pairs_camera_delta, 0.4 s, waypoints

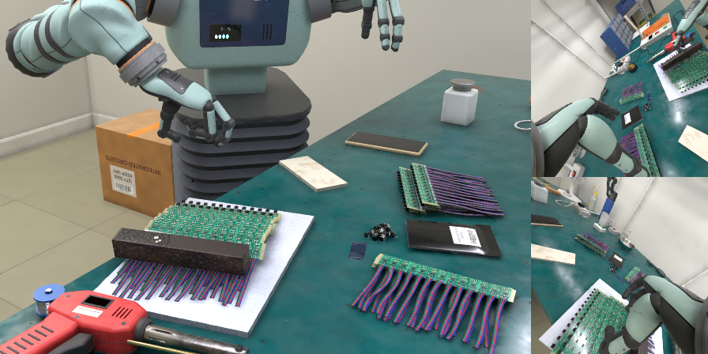R -92 -44 781, 6 83 56, 95 13 -29, 33, tips 13 8 92, 13 71 93, 6 37 62. L 174 -217 896, -1 92 39, -20 -39 90, 81, tips 13 10 103, 18 -89 104, 3 -90 105. Camera 392, 1 -92 -39

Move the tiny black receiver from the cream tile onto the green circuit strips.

R: position x=-1 y=-2 z=+3 rotation rx=+0.6 ry=-0.1 rz=-0.1 grip=+1 thumb thumb_x=+0 thumb_y=+0 thumb_z=+0 index index_x=+0 index_y=+0 index_z=+0 middle middle_x=+0 middle_y=+0 middle_z=+0 | L: position x=+1 y=+1 z=+0 rotation rx=-0.1 ry=+0.0 rz=+0.0
